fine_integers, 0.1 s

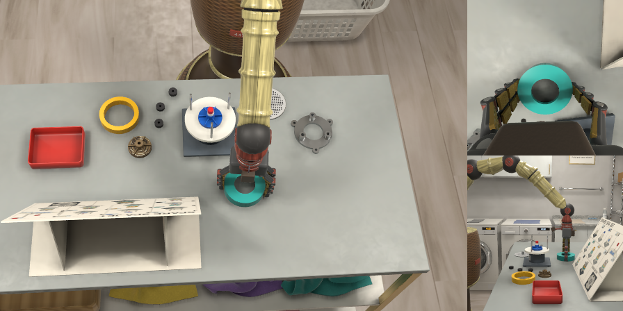R 730 86 14, 0 0 -100, 9 -100 0, 106. Base. Camera 1419 79 1522, -46 -2 -89, -14 99 5
72978,8629,1438,31353,1436,-24,10633,0,0,0

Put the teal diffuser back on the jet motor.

72967,8569,1544,31344,1435,-43,9646,4,-2,0
